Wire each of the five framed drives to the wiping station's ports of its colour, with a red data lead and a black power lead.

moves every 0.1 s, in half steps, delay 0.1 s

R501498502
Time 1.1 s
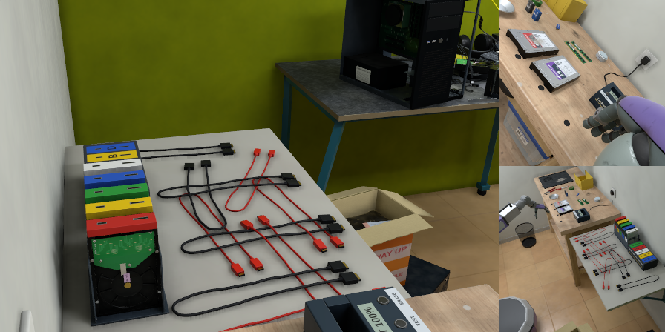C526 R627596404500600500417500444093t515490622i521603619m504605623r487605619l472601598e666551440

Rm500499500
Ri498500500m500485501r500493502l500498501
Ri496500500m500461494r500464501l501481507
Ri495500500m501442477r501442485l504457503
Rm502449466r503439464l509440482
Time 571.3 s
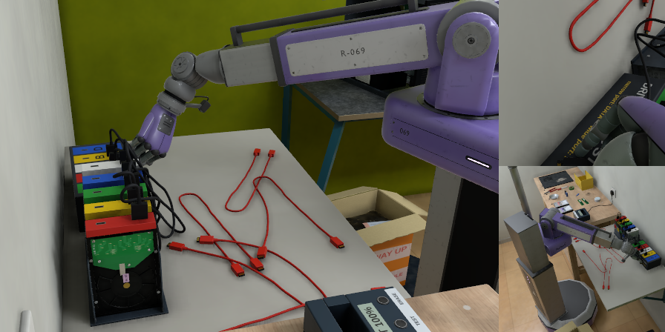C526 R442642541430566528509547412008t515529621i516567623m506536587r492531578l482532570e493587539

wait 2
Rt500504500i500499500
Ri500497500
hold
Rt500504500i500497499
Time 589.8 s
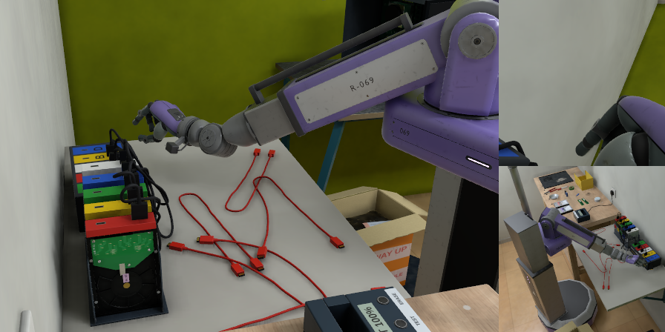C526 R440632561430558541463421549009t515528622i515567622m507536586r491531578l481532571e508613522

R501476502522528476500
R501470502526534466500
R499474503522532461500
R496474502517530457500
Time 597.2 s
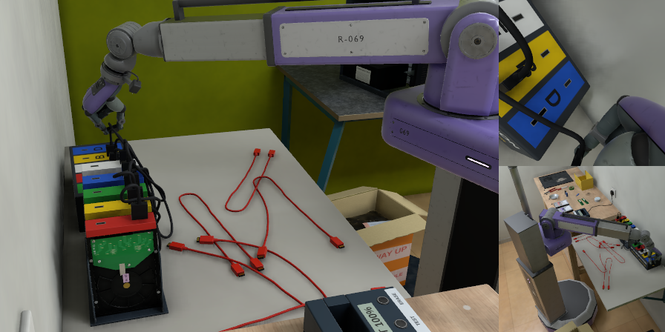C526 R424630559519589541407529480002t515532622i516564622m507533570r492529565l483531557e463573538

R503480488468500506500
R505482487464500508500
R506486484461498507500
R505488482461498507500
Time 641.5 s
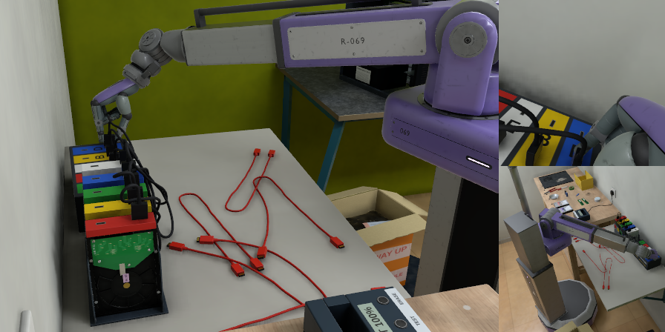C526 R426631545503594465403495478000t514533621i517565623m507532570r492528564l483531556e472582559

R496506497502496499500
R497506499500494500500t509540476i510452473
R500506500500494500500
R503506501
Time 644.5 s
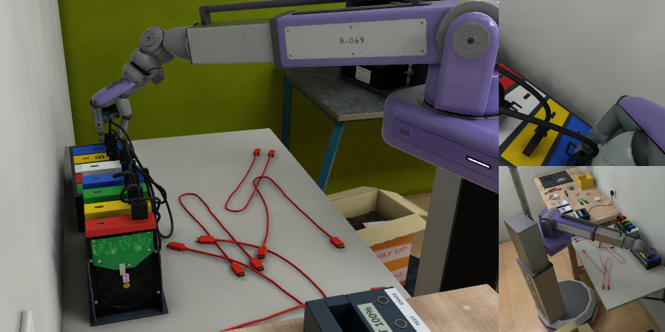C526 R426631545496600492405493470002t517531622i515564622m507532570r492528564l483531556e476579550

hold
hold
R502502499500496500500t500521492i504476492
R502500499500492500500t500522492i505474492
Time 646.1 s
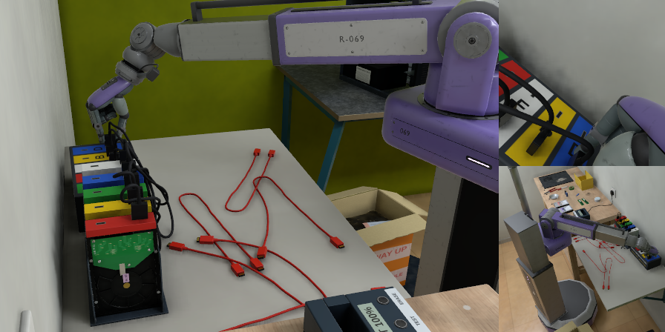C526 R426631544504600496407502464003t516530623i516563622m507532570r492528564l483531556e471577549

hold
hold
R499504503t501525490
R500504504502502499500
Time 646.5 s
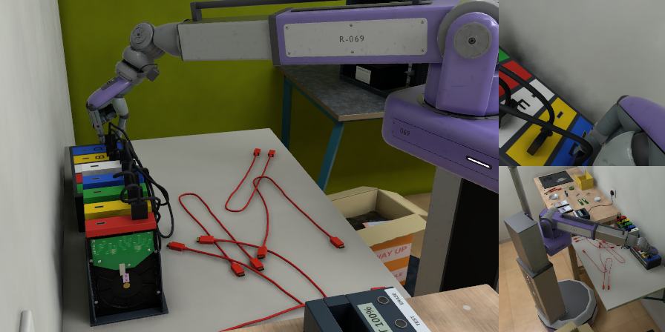C526 R426631544504600495407502463003t516530623i516563622m507532570r492528564l483531556e471577549

R500504504502504499500
R500504504
R500504504500502500500
R499502503500502500500
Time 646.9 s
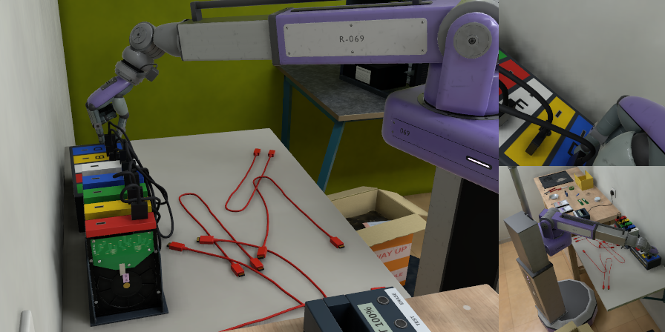C526 R426631544504600496406502465003t516530623i516563622m507532570r492528564l483531556e471576549

hold
hold
R501504502
hold
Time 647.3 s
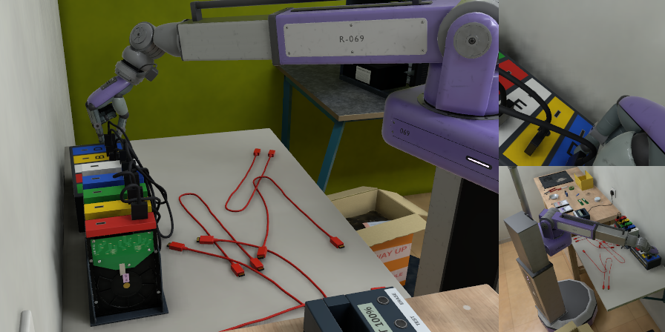C526 R426631544504600495406502466003t516530623i516563622m507532570r492528564l483531556e471576549

hold
Rt503536482i506464484m500500501r500501499l501500502
Rt506545472i510455474
R501506502t506546471i510454473l501500501
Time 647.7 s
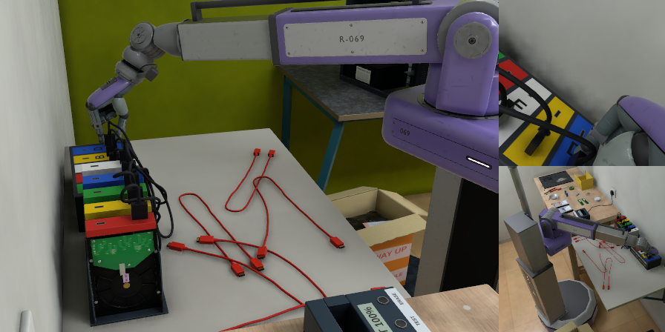C526 R426631544504600495406502466003t516530623i516563622m507532570r492528564l483531556e471576549

R502508504t506547471i510452472
R504510503i511452471m500500499
R503512501t505544473i511450470
R500512500t505542474i512448469
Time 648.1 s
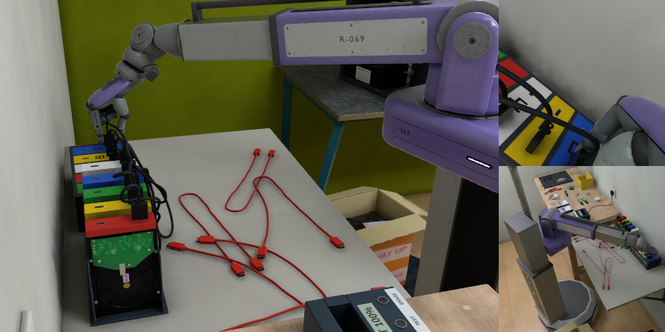C526 R426631545504600495406502466000t516534621i515566623m507532571r492529564l483531557e471577549

R496514500
hold
R496516502
R499518503t507544470i511450472l501500500
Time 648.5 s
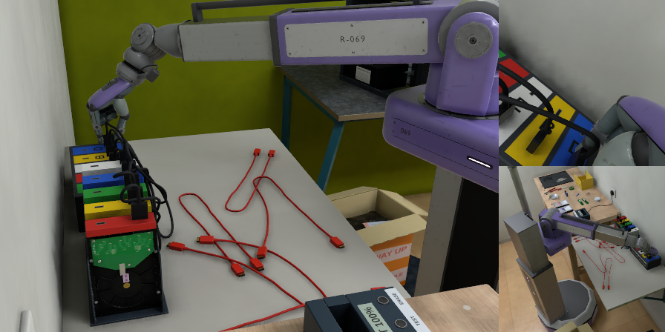C526 R426631544504600496406502466000t516534621i515566623m507532570r492529564l483531557e471577549

R502518504
R503518501
R500518500
hold
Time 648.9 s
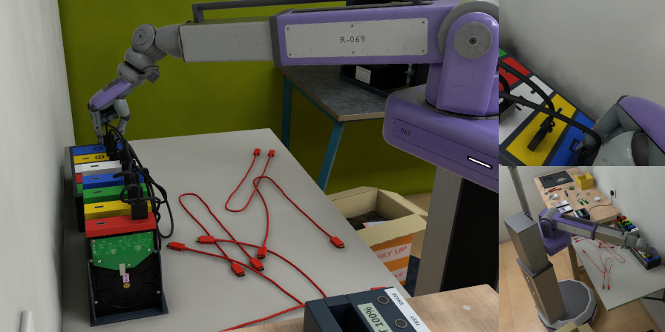C526 R426631545504600495406502466000t517536621i515568623m507532570r492529564l483531556e472578549

R496518500
hold
hold
R496514500
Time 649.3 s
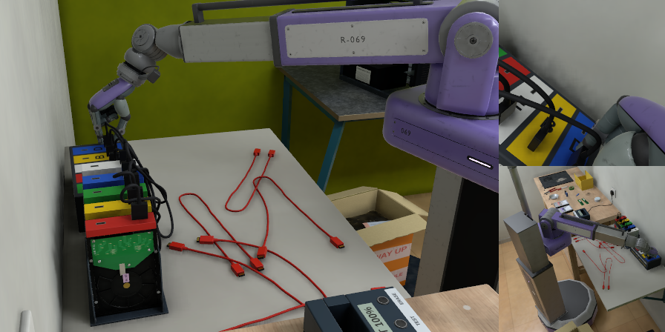C526 R426632545503600495406502466000t517536620i515568623m507532570r492529564l483531556e471578549

R496512500
hold
R497512499
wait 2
R498512501
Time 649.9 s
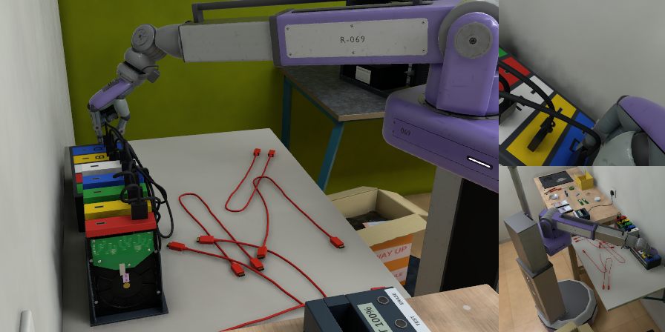C526 R426631545504600496406502466000t517536621i515568623m507532570r492529564l483531556e471577549

R501512502501500502500
R503512501
R505514502499500503500t506542472
R505516502499500503500
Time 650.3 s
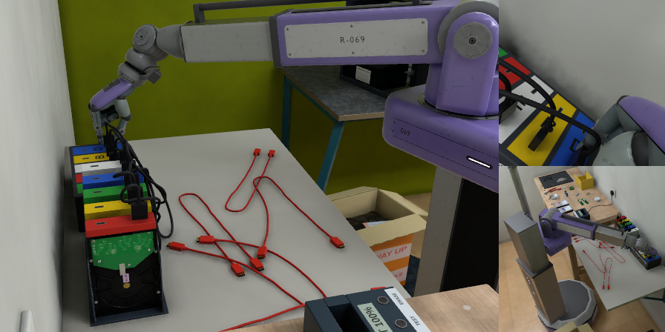C526 R427632545503600496406501466000t517537620i515568623m507532570r492529564l483531556e472578549

R505518502499500503500
hold
R503520501
R500520500
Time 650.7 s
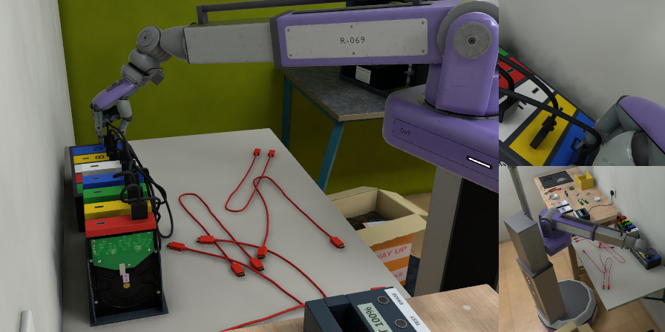C526 R427632545500600495406499466000t517538620i515570623m507532570r492529564l483531556e474578550

R497520499
R495520498
hold
R497520499
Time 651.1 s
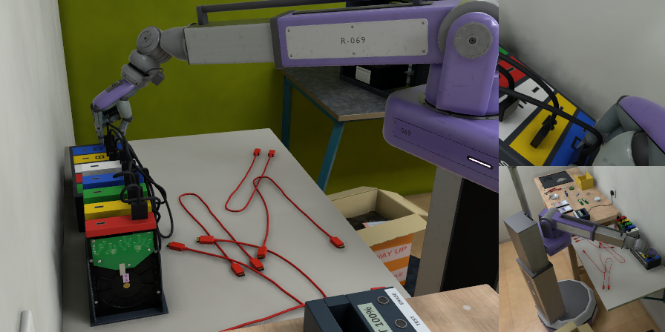C526 R427632545500600495406499466000t517538620i515570623m507532570r492529564l483531556e474579550

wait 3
R497516499
R497512499
R497510499
hold
hold
R500512500501500502500
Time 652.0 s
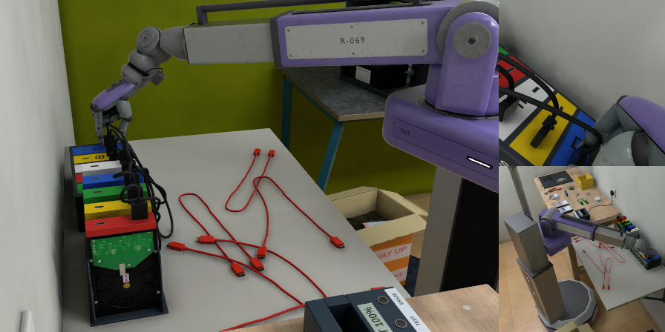C526 R427632545501600495406499466000t517538620i515570623m507532570r492529564l483531556e474579550

R503512501
R503514501
R502516499
R503516501t506538474i512444471
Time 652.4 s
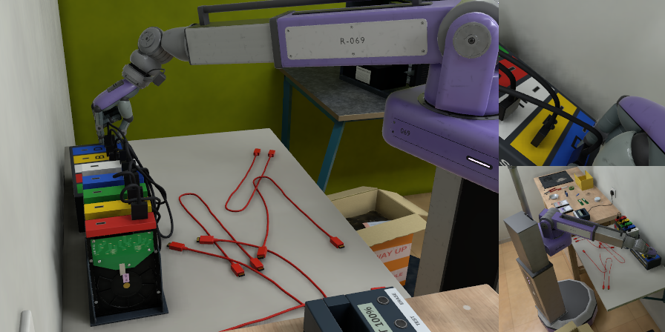C526 R428632545499600495406498466000t517539620i515571623m507532570r492529564l483531556e475579550

R503518501
R500520500
R497520499
R497518499
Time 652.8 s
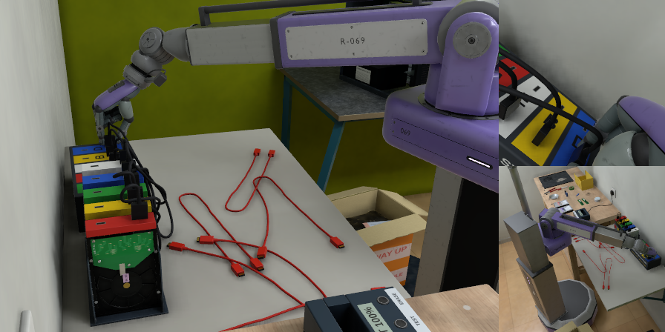C526 R428632545499600495406497466000t517540619i514572623m507532570r492529564l483531556e475579550

R500514500
hold
R500514500
hold
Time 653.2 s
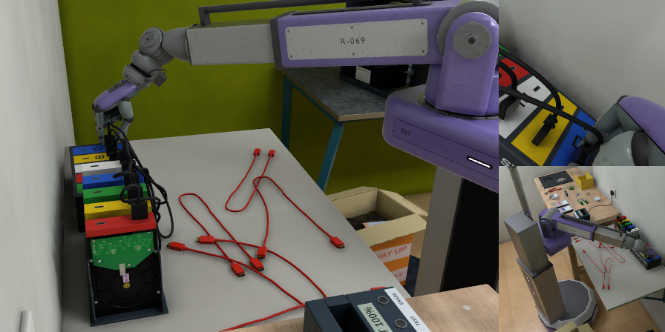C526 R428632545499600495406497466000t517540619i514572623m507532570r492529564l483531556e475579550

hold
R499510498t502521490i505468492r500500499
R496506497t500501500i500501500r500500499l500500499
R496504497t500499500r499500500l499500500
R496502497i500502500r499500500l500500501
R496498497t500501499i500501500r500500501l501500501
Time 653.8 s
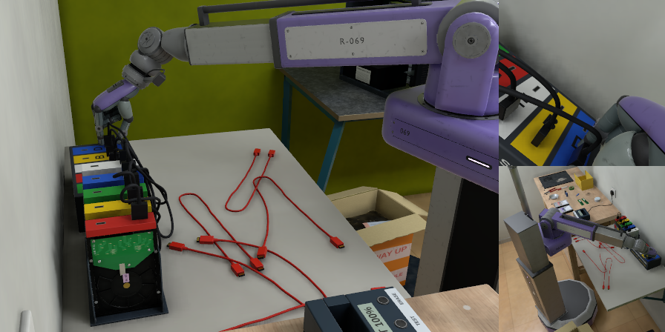C526 R428632545500600495406498466001t517537620i514573623m507532570r492529564l482531556e475579549

R496496497t500500499i500501500r501500500l501500500
R496496497t500496500i500505500m500500501r500500501l501500501
Rt499487501i500507500m500500503r500500503l500499505
Rt498483501i500504500m499502511r500499506l500501509
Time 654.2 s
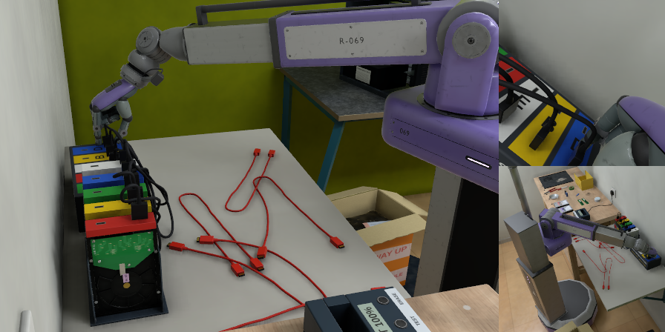C526 R427632545500600495406498466006t517534620i514577623m507532570r492529565l483531557e474579549

Rt498487501i501500500m499501508r499501509l500501507
R502494499t499495501i500497500m500502507l500501504
R502486499i500497500m500501503r499502505l500500505
R502474499i500497500m500501503r500501503l500500505
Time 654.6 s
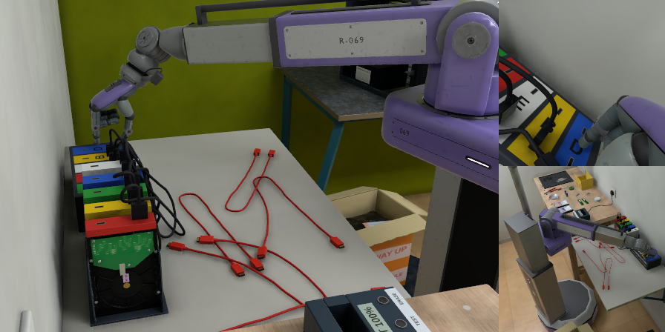C526 R427631545500600495406498466021t515520622i515578623m507534580r491530574l482531565e474578549

R500464500i500497500m500501503r500501503
R501448502m500501503
R501438502m500501503l500501502
R503454501m499501503
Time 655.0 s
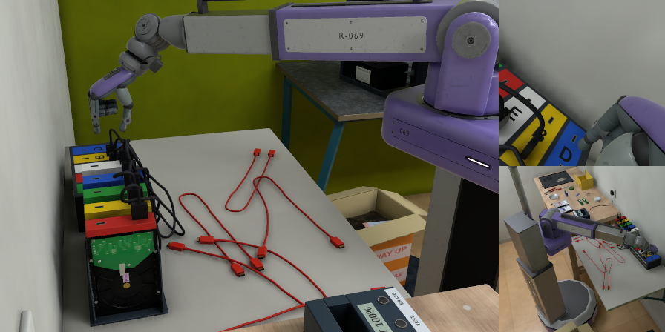C526 R427623545500600495406498466020t515520622i515575623m507535583r491531578l482531569e474573549

R500478500m499501503
Rl500501501
hold
Rm500501501
R506496499503504505500t500503500i500493500
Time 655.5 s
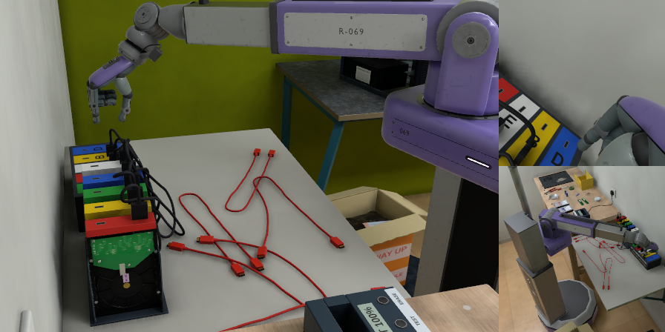C526 R427619545500600495406498466020t515520622i515575623m506536586r491531578l482532570e474568549

R518492500509512514500t500505500i500492500
R527488501515518522500i500493500
R529488502516520525500t500504500
R529492500517522527500t500504500
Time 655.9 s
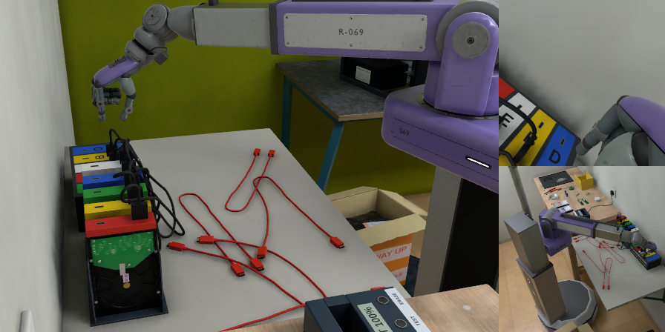C526 R429618545492600500404493472013t515524622i515568623m506536587r491531578l482532570e481568546

R529496500519522526500t501500500i500498500
R530498497520522528500t501507498i501491499m500499498r500500498l501500499
R529502495520524528500t500501500i500499500m501500500r500500499l501500501
R527510492521524530500t500502500i500502500
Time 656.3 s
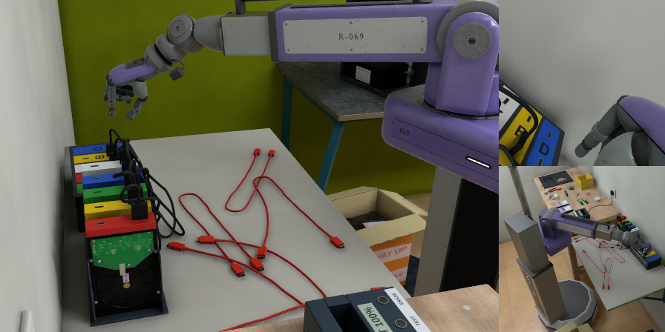C526 R433617546477597513404480483010t515527622i515566623m506536587r491531578l482532570e495571536

R525514488521526530500m500500501l500500501
R524516489521526530500
R521514488519522526500
R513510490513514518500
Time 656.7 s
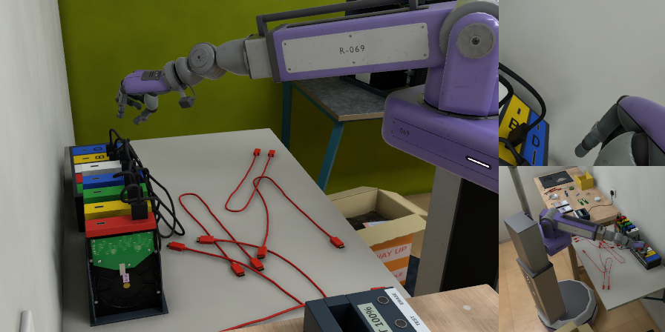C526 R438619545463588531408462495007t515529622i515566623m506536587r491531578l482532570e506580524

R506506490507506510500
hold
hold
R500498500500502500500
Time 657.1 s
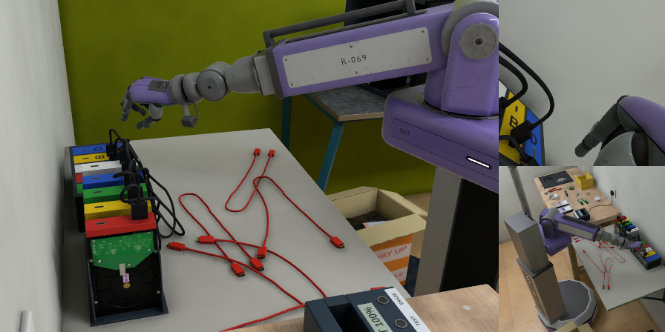C526 R440620543456580541412452499007t515529622i515566623m506536587r491531578l482532570e510585519

hold
hold
R500500500
hold
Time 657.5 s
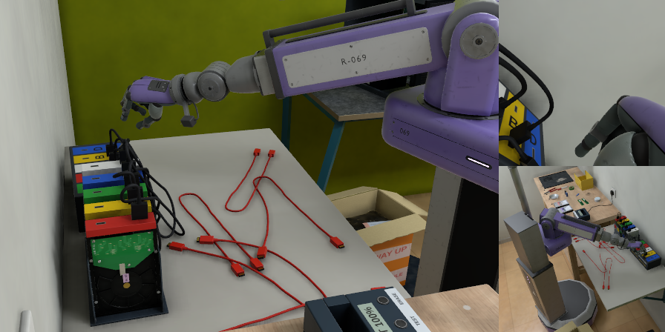C526 R440620544456580541412452500007t515529622i515566623m506536587r491531578l482532570e509585519

hold
hold
R502500504503500507500t500501500i500499500
R502506499504494514500t500505499i501495499m500500499l501500500
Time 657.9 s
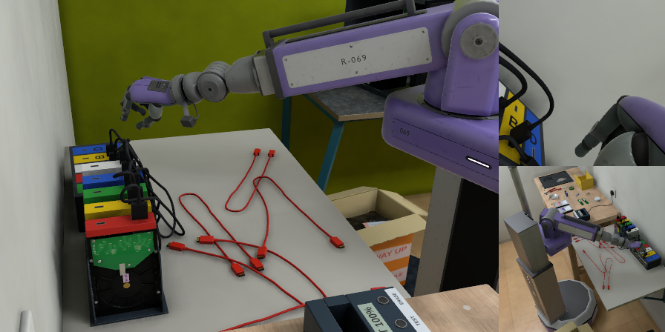C526 R440620544456580541412452500007t515529622i515566623m506536587r491531578l482532570e509585519

R503510492505490515500t500501500i500499500
R502512490505490515500t500504499i500496499
R503514492507496519500t501511497i502489498m500499497r500499496l501500498
R502516495509502524500t502520492i503479494m500498496l501499496
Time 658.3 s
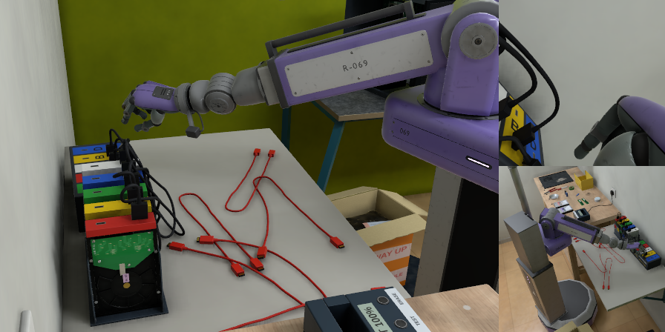C526 R440622543446573541418443493001t516533621i516562622m506536586r491531578l482532570e512590519

R502516495512508525500t502520491i503479492m500498496r500499496l502499496
R500516491512514521500t498489503i498512502m500501503r500501502l500501502
R499516489513518514500t499488504m500501503
R499514487511520510500
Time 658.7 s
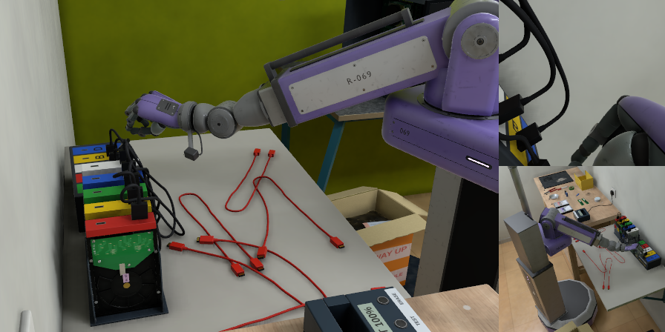C526 R439625542438562549427432493000t516541618i517553620m506535583r492530575l483531566e513600516

R498514486511520506500m500501501l500501502
R497512484511522504500
R497512484509524500500
R496510482508524498500
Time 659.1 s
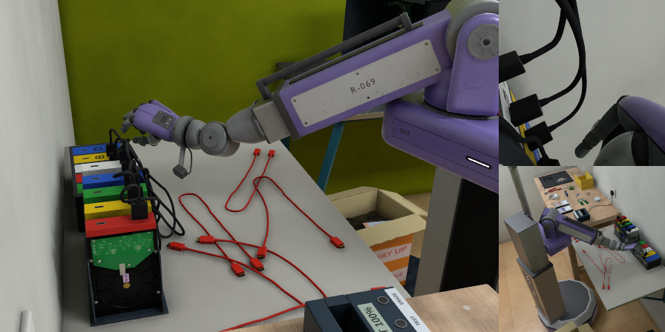C526 R439627539443554561430429497005t515530622i515565622m506536586r492532578l482532570e510606508

R496508482507520497500
R496508482506518495500
R496508491
R494508501
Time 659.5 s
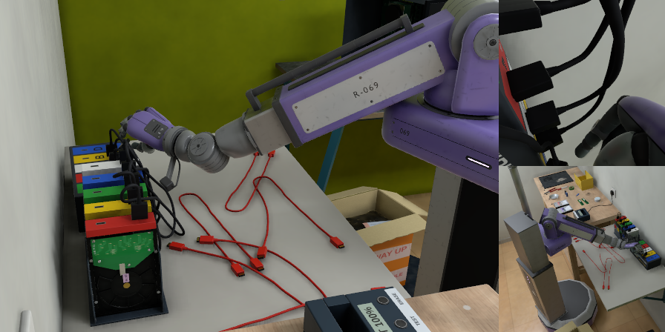C526 R438629536454552572428430504006t515530622i515565622m506536586r492532578l482533570e505608499

R493508508500502500500
R494508510
R494508510
R493508508
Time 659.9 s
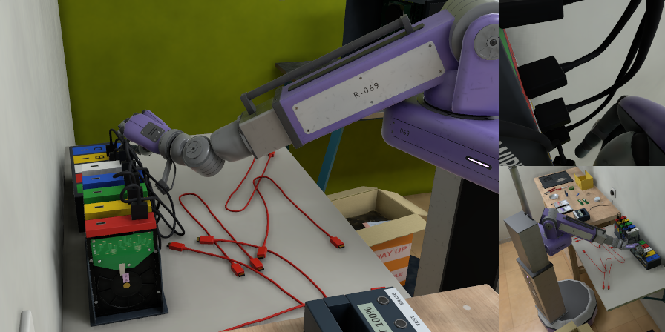C526 R437631537456552573428431505006t515530622i515565622m506536586r492532578l482533570e503610499

R493510508
R493508508
R496504506
hold
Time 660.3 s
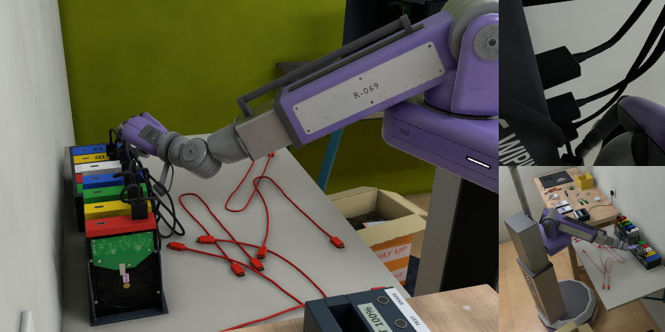C526 R436633539455552573428431505006t515530622i515565622m506536587r492532578l482533570e502612501

hold
R500500500
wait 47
Rt500502500i500505501
Rt500506500i500501501
Ri500499500
Rt499505500i500495500
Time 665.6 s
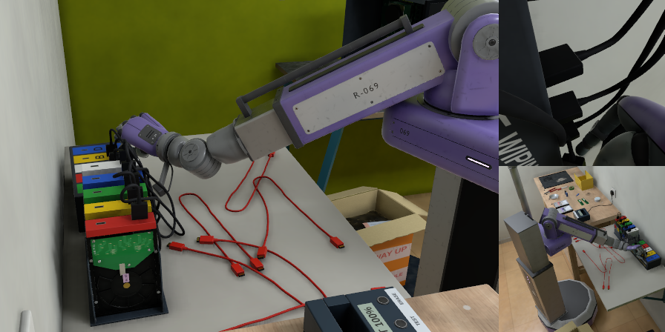C526 R435633539455552573428431505004t515533622i515567623m506536586r492532578l482533570e501612501

Rt500504500
Rt500504500
Rt500504500i500496500
Rt500504500i501495499
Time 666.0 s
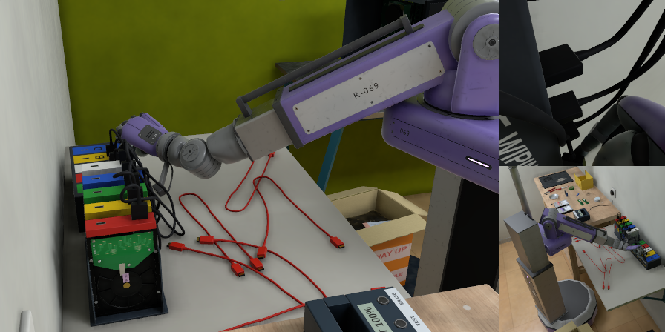C526 R436633539455552573428431505000t515538622i516563622m506536587r492532578l482533570e501612501

Rt500505500
Rt500504498
Rt502515493i502487496m500498497r500499497l501499499
Rt503525486i504476491m500498496r500499496l501499496
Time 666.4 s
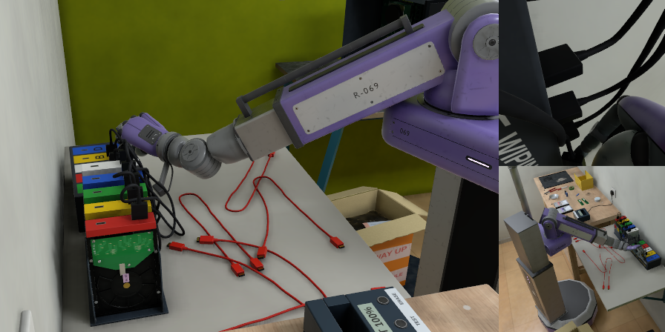C526 R436633539455552573428431505000t515540622i516561622m506537587r492532578l482533570e501612501

Rt504528484i505472488m500498496r500499496l502499496
Rm500498496r500499496l502499496
Rt504526485m500498496r500499496l501500496
Rm500498496r500499496l501499496
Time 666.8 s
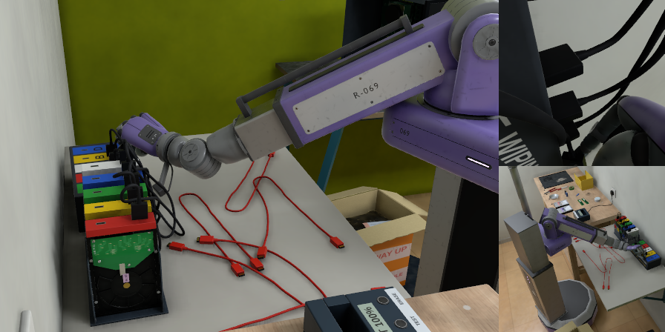C526 R435633539455552573428431505000t515541621i517559622m506536583r492530574l483531565e501612501

Rm501498496r500499496l501499496
R500496500t504526486m501499496r500499496l501500496
R500494500
R502492504496500502500m500499496r500499496l500500498
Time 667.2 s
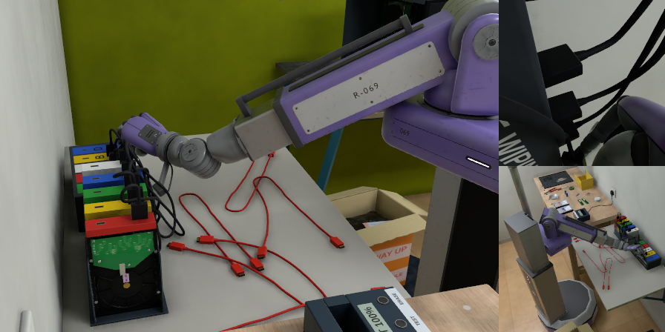C526 R435633539455552573428431505000t516541621i517559622m507535581r492529569l484530560e501612501

R502490508490502502500m500499496r500500496l500500498
R499484512478504506500
R497480512467506509500m500499496r500500496
R495478513455510512500m500499496
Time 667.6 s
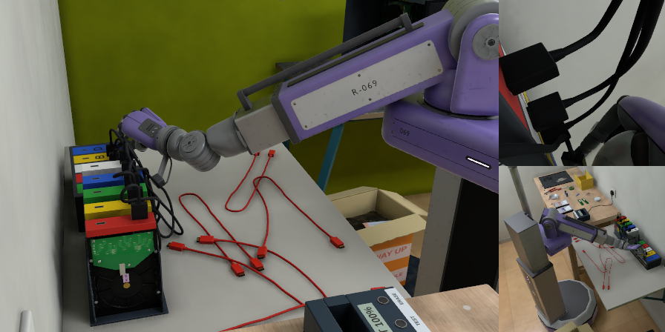C526 R435631540455556570430430511000t515541621i517559622m507534577r492529566l483531557e501609502

R493478512450512515500
R492482511446512517500m500499496
R491484509444512517500
R491486509443512516500m500499497
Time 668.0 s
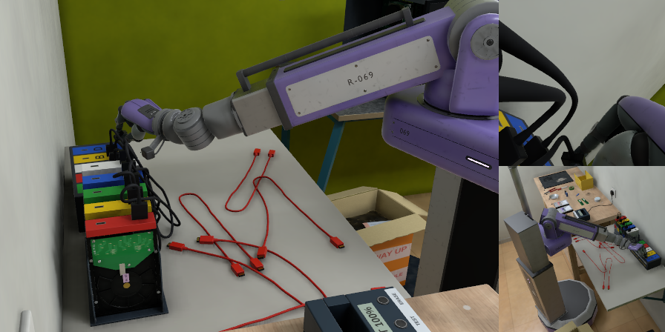C526 R434628542453573549440433543000t515541621i517559622m507533572r492528565l483531556e499600505

R491490509443512516500
R491492509443512516500
R491494509446512517500
R490496507445512515500
